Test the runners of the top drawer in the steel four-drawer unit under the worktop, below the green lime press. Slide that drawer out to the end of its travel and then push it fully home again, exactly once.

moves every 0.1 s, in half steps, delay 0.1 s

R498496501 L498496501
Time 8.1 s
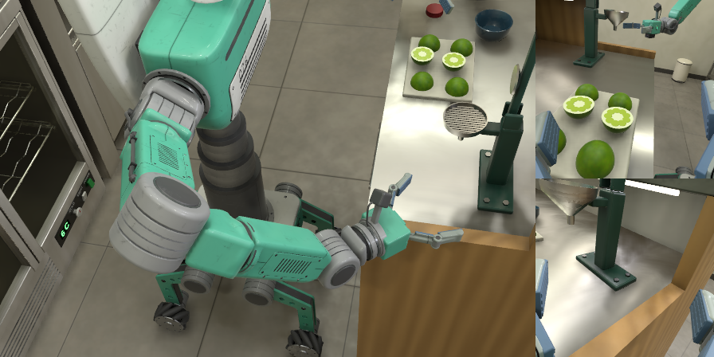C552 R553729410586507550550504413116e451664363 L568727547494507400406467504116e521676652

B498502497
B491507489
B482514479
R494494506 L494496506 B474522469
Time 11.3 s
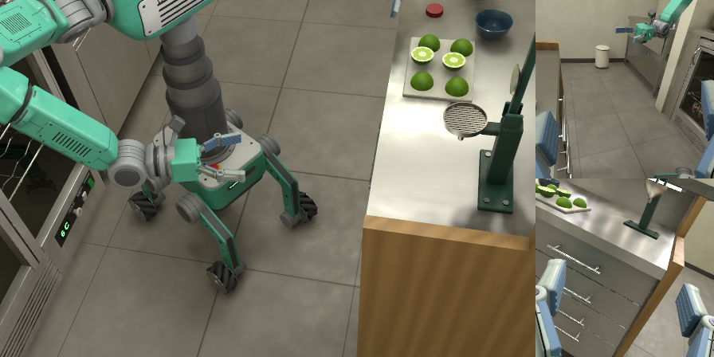C552 R470738451598512514516483403076e363666451 L538727556444507417421467551116e552676669

R565536533469478505460e596508497
R563536531469478505460e597506502
R563536531469476505460
R563538531470476503463
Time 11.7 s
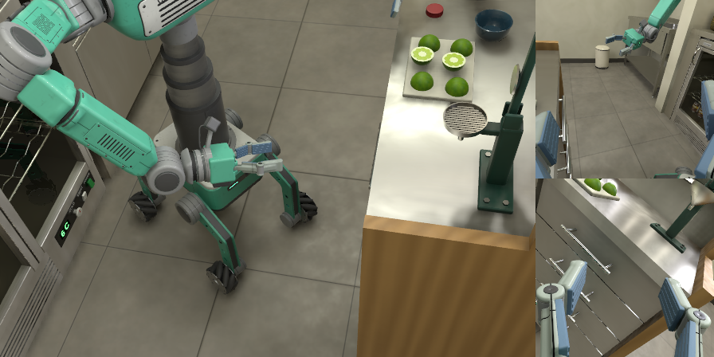C552 R485746458594520528534462414046e383668451 L539727556444507417421467551116e552676669

R561538530470478503500
R561538530469478505500
R561538530469478505500
R561538530470478503500e588516530
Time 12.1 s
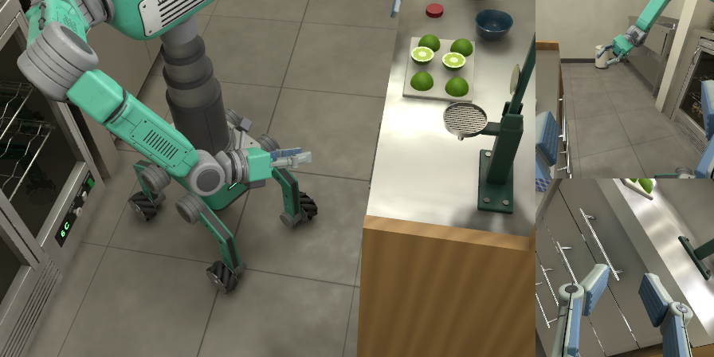C552 R500756465587530539549446432032e401672455 L539727556444507417421467551116e552676669

R560538531470478503500
R559540533469476505500
R557540532469478505500
R557540532469478505500
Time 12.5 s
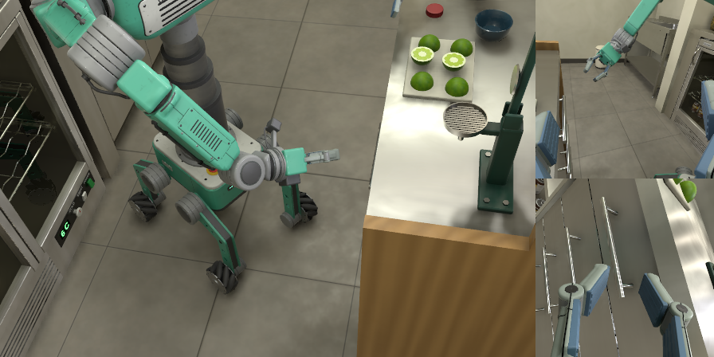C552 R513765471578543545561434456032e419676463 L539727556444507417421467551116e552676669

R555538532472478505500
R547534528473482503500
R537528524479486503500
R527518518485488502500
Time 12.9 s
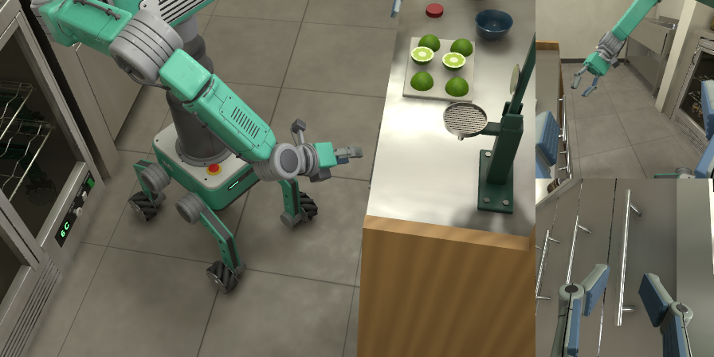C552 R525773478570554547568430479032e432681471 L539727556444507417421467551116e552676669

R514510512492494501500
hold
hold
hold
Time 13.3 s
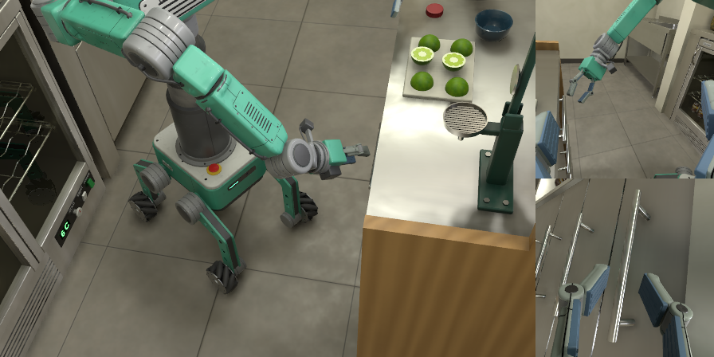C552 R527775479568556547569430483032e434682473 L539727556444507417421467551116e552676669

hold
hold
R496494499
hold
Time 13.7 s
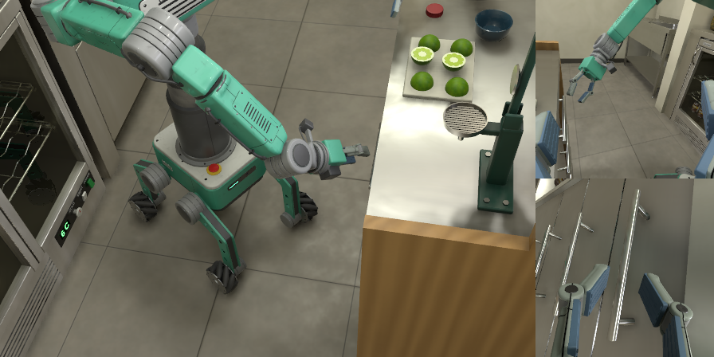C552 R527775479569556547569430483032e434682473 L539727556444507417421467551116e552676669

R494494500
hold
R497496500
hold
